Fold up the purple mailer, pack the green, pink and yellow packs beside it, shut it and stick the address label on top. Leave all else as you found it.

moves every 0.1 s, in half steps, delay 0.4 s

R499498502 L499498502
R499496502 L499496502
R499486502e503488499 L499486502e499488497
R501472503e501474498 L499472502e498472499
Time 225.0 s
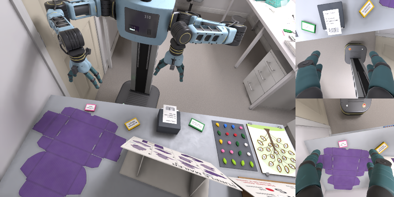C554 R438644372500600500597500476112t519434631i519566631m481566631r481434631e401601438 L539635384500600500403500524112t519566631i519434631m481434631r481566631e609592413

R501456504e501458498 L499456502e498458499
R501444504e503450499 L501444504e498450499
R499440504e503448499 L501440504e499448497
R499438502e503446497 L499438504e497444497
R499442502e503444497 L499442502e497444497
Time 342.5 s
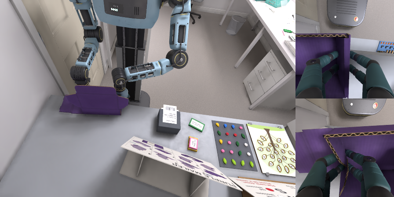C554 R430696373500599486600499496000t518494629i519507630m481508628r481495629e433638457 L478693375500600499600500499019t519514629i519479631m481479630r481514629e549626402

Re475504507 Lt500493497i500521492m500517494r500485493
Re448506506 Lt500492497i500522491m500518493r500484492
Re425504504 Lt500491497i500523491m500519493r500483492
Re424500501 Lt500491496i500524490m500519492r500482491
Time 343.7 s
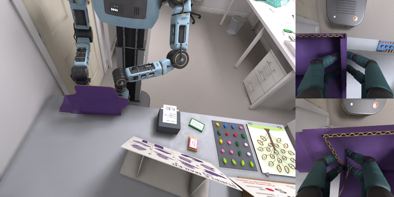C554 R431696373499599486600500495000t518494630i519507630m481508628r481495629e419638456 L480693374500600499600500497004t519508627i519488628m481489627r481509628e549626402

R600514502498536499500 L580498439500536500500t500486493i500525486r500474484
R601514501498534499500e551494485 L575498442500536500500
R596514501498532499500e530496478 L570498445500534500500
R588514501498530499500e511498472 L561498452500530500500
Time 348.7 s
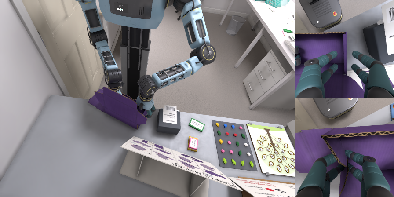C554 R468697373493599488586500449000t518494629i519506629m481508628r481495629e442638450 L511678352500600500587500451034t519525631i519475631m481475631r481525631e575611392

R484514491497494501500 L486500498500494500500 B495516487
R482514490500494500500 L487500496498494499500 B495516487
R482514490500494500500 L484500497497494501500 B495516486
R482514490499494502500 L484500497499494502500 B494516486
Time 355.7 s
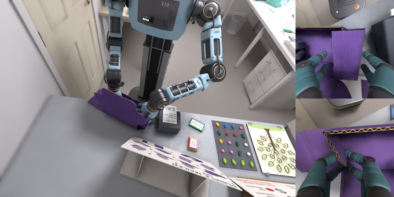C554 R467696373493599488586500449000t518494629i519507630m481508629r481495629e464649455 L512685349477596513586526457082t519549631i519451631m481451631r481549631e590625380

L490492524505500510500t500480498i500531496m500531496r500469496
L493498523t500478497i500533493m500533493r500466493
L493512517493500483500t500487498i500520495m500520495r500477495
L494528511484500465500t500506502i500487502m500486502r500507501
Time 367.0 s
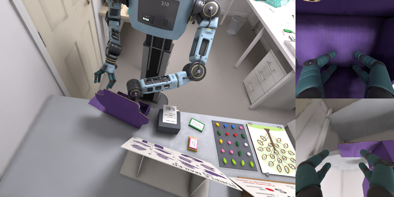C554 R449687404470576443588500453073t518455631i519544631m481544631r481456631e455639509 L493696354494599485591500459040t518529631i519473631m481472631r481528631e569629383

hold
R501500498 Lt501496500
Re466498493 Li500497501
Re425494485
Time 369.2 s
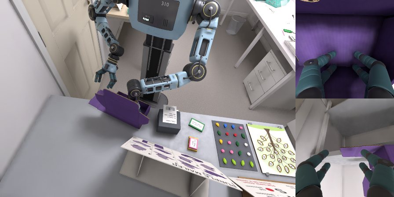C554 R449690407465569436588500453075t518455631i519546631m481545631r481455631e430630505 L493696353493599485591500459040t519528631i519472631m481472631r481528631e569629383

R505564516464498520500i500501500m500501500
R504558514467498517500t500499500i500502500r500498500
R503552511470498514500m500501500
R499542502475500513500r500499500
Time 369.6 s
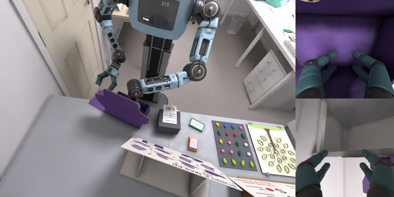C554 R448700409457549424587500451076t519453631i519546631m481546631r481454631e438633508 L493696353493599485591500459040t518528631i519472631m481472631r481528631e569629383

R495534490480500510500
R488522473485500508500
R480512458490500505500
R476502450
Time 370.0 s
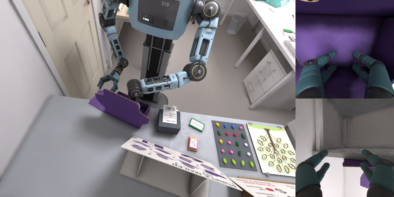C554 R449709411454529416588500452079t519453631i519548631m481547631r481453631e445639504 L493696353493599485591500459040t518528631i519472631m481472631r481528631e569629383

R479500453497500501500
R483490467
R486480483500498500500
R489462494500494500500
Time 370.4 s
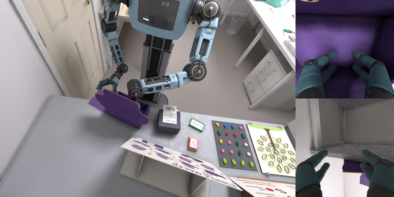C554 R446712407453518414588500452079t519453631i519548631m481548631r481452631e448643497 L493696353493599485591500459040t518528631i519472631m481472631r481528631e569629383

R495444496500492500500
R501432492500486500500
R509428486500482500500
R518432476502478494500
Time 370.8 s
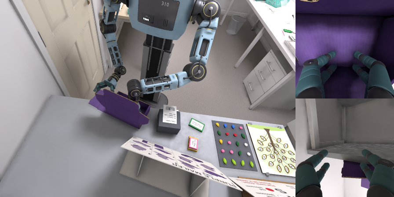C554 R443710401453517413588500453079t519453631i519548631m481548631r481452631e447644494 L493696353493599485591500459040t518528631i519472631m481472631r481528631e569629383

R529442469504474489500
R535454469510474480500
R540468473519478474500
R538480479526484471500
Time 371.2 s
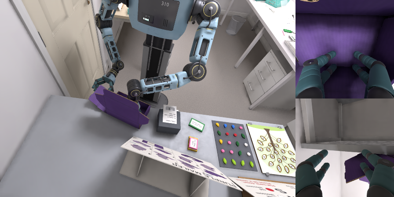C554 R444699400461518410592500460079t519453631i519548631m481548631r481452631e440639500 L493696353493599485591500459040t518528631i519472631m481472631r481528631e569629383

R535488484532488472500e471482497 Lt501496499
R529492488536490474500m500501500
R526498491539490477500m500502501
R521498494541490477500 Li500495501
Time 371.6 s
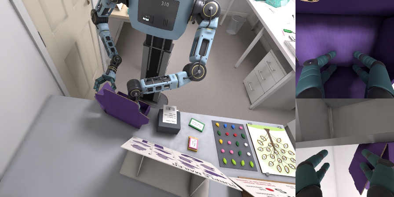C554 R450692395476529407596492472079t519453631i519548631m481547631r481452631e434634502 L493696353493599485591500459040t518528631i519472631m481472631r481528631e569629383

R516494495543492478500 Lt500498500
R509486497546494481500m500502500
R505476497547498484500
R503468499547498484500m500503499 Lt500499501
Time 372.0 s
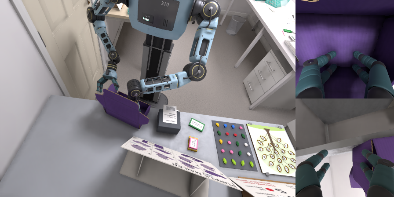C554 R455691394487551415595483475079t519453631i519548631m481547631r481452631e428631500 L493696353493599485591500459038t519527630i519473631m481472631r481528631e569629383

R501464498547500485500
R501464498547500485500m500504499
R499462496547500485500 Lt500500501i500494502
R497462489548500488500
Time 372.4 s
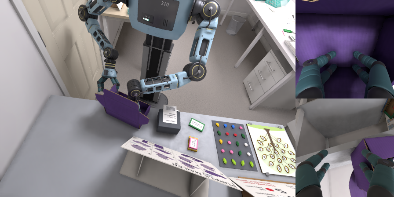C554 R457689393496571430594479472079t519453631i519548631m481547632r481452631e419627492 L493696353493599485591500459038t519527630i519472630m481472631r481528631e569629383

R493460481549502490500
R490460472549504492500 Lt499500501
R488460467548504494500 Lt499501501
R487458462544502499500
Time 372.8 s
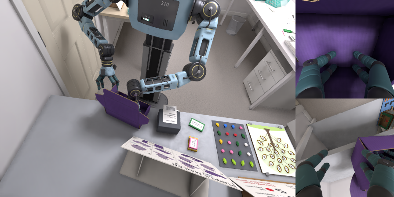C554 R457683394503587452592479467079t519453631i519548631m481548631r481452631e414624484 L493696353493599485591500459038t519527631i519473631m481472631r481528631e569629383

R484460459541502503500 Li500493502
R486464460534500507500
R486470464525500506500 Lt499502501
R491480476517500505500
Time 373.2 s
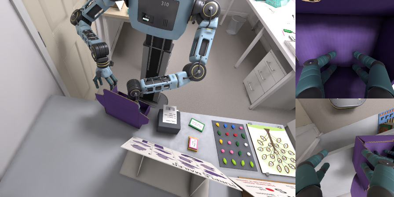C554 R456677390506597477591485461079t519453631i519548631m481548631r481452631e414626470 L493696354493599485591500459038t519527631i519473631m481472631r481528631e569629383

R495488488
R497496495m500501499 Li500492502
Lt499503501
Rm500500499
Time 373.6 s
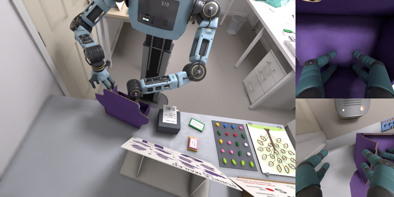C554 R453671384504600496591495459079t519453631i519548631m481549631r481452631e418627455 L493696354493599485591500459038t519527631i519473631m481472631r481528631e569629383

Li500491502
R506500495t500502500i500497500m500497500r500502500
R523502486499502497500t500506500i500491500m500491501r500508500
R541506475497502495500t500510500i500485500m500485501r500514500
R551512470495502490500t500516500i500477499m500477499r500523499 Lt500503501i500490502
R553520471494500487500t500512499i500483498m500483498r500517498 Li500490501
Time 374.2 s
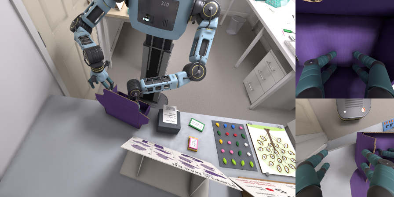C554 R453670383503600498591497459079t519453631i519548631m481548630r481452631e419627452 L493696354493599485591500459038t518527631i519473631m481472631r481528631e569629383

R550530476492500485500t500497500i500506500m500505500r500495500 Lt500504501
R547536479492500485500t500494501m500511501r500490501 Li500489501
R540542481492500485500t500494501i500516501m500515501
R535546484492500485500t500501500r500497500
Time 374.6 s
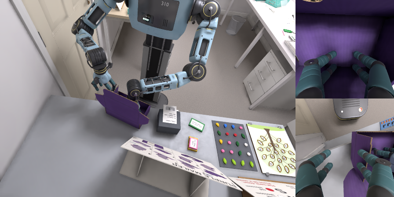C554 R458671380506600497591494458057t519462631i519535631m481535631r481464631e422628449 L493696354493599485591500459038t518527631i519473631m481472631r481528631e569629383

R527546488494500487500t500501500i500508501m500508501 L504516499497500501500
R519546492i500501500m500501500
R512544495t500503500i500490500m500491500r500507500 Lt499505501
R508542496t500509499i500480498m500481498r500515498
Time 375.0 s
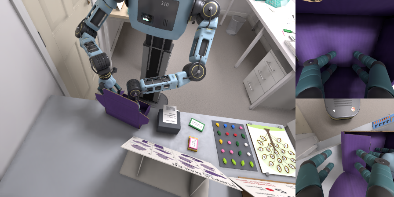C554 R466676376514599493590484459058t519461631i519536631m481535631r481463631e425632448 L493696354493599485591500459039t519528631i519473631m481472631r481528631e569629383

R503538499501500503500t500517497i500470494m500471494r500526494
R500534500502500507500t500517496i500473493m500473493r500525493
R499530502505500512500t500499501i500504501m500505501r500498501 Li500490502
R502530501506500514500t500496502i500511503m500511503r500496502
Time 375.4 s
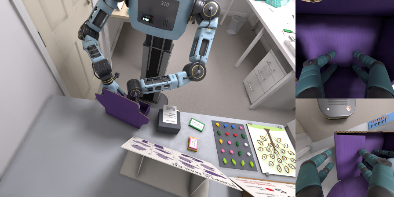C554 R470684374520598491589478459061t519463631i519540631m481539631r481463631e428634449 L493696354493599485591500459039t519527631i519472631m481472631r481528631e569629383

R503530499508500515500i500515504m500515504r500493503 Li500489502
R496522501508500515500t500500501i500503502m500503502r500499502
R493514502506500514500t500506499i500490499m500490499r500508499
R492508504506500513500t500507499i500486498m500487498r500510498 Lt500506502
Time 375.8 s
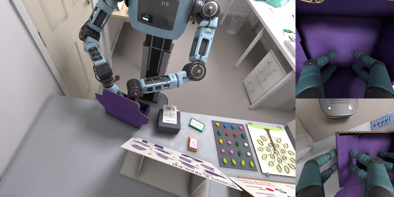C554 R469689375516598491589481459026t519476629i519518628m481517628r481476628e429635448 L493696354493599485591500459040t518528631i519472631m481472631r481528631e569629383

R492504504506500513500m500488498
R493500502505500510500t500505499i500490498m500490498r500507499 Li500491502
R493498502503500509500t500504499i500491498m500491498r500506499
R493498502502500507500t500505499i500491498m500491498r500507499 Lt500507501
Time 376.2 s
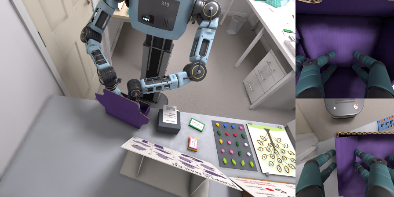C554 R469693375508600496590491458040t519472631i519529631m481528631r481472631e432635446 L493696354493599485591501459040t518527631i519471631m481472631r481528631e569629383

R493498502t500505499i500490497m500490497r500508498
Rt500505499i500489497m500489497r500509498
R495498503t500505499i500487496m500488496r500509497 Li500492501
Ri500486495m500486495r500510496
